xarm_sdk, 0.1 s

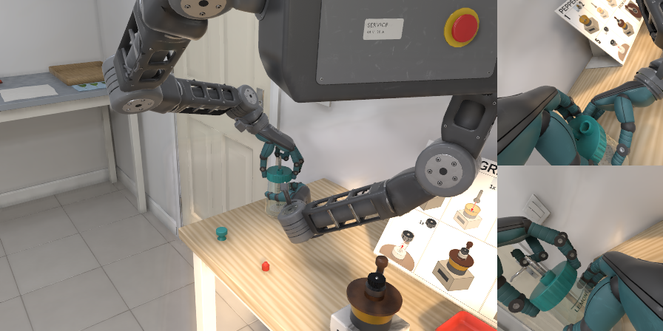R 447 6 69, 89 39 -24, 40 -92 1, 59, tips 15 10 124, 21 83 125, 5 84 125, -13 85 121. L 450 8 122, 0 -2 -100, 23 97 -2, 63, tips 16 -7 125, 24 -85 126, 6 -85 125, -10 -43 56. Base. Camera -594 312 635, 89 -19 -41, -20 -98 1
right.set_servo_cartesian([447.3, 6.4, 69.0, 178.2, -76.1, 25.4])
right.set_gripper_position(518)
right.move_thumb(15.1, 9.9, 124.3)
right.move_index(20.8, 82.7, 125.1)
right.move_middle(4.5, 84.1, 125.2)
right.move_ring(-12.5, 84.6, 121.3)
left.set_servo_cartesian([450.5, 7.6, 122.0, -179.0, 0.4, 166.7])
left.set_gripper_position(555)
left.move_thumb(16.1, -7.2, 124.5)
left.move_index(23.7, -84.7, 125.7)
left.move_middle(5.7, -85.0, 125.0)
left.move_ring(-9.8, -42.6, 55.8)
base.move(0.0, 0.0, 0.0)

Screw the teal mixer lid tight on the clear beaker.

right.set_servo_cartesian([447.2, 6.7, 68.8, 178.1, -76.1, 25.5])
right.set_gripper_position(386)
right.move_thumb(14.5, 28.6, 122.3)
right.move_index(21.0, 71.9, 124.3)
right.move_middle(4.2, 78.5, 124.5)
right.move_ring(-12.5, 81.9, 121.7)
left.set_servo_cartesian([449.8, 5.6, 122.1, -178.9, 0.4, 166.4])
left.set_gripper_position(551)
left.move_thumb(16.1, -6.2, 124.5)
left.move_index(23.7, -85.7, 125.7)
left.move_middle(5.7, -86.0, 125.0)
left.move_ring(-9.8, -42.6, 55.7)
base.move(-0.1, 0.0, 0.0)
